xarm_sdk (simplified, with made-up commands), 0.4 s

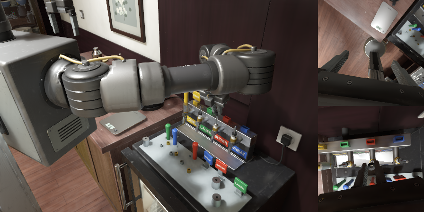R 582 -405 233, 36 -10 -93, -26 -96 0, 18. L 384 187 560, 0 0 -100, 0 -100 0, 110. Base. Camera -229 -616 766, 72 45 -53, 50 -86 -4
right.set_servo_cartesian([582.2, -405.4, 232.5, 180.0, -21.9, -15.3])
right.set_gripper_position(141)
left.set_servo_cartesian([384.1, 186.6, 560.2, -180.0, 0.0, 0.0])
left.set_gripper_position(850)
base.move(0.0, 0.0, 0.0)

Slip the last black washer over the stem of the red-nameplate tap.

right.set_servo_cartesian([586.6, -406.6, 223.6, 180.0, -22.0, -15.3])
right.set_gripper_position(111)
left.set_servo_cartesian([384.2, 186.9, 560.1, -180.0, 0.0, 0.0])
